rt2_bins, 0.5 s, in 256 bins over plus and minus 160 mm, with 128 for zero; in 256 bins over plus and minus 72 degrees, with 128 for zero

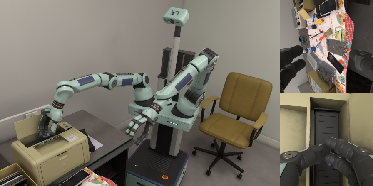R 892 -401 178, 35 -25 -90, -30 -94 15, 0, tips 0 -4 175, 15 4 177, -15 3 174. L 736 73 245, 77 -22 -59, -57 16 -81, 90, tips 0 57 177, 15 -55 178, -15 -55 178. Camera 1660 481 947, -84 -36 -41, -43 90 8

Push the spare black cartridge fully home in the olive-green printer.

0 129 129 122 128 128 128 255 128 112 135 128 140 133 128 141 133 128 128 128 128 128 128 105 128 128 128 128 128 128 128 128 128
